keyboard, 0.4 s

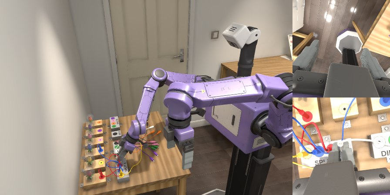R -189 819 869, -55 83 -12, -22 0 98, 10. L 78 501 534, 0 100 0, -36 0 93, 94. Base. Camera 882, -3 47 88, 100 6 0

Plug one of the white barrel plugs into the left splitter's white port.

R> d7 r5 w7 x10
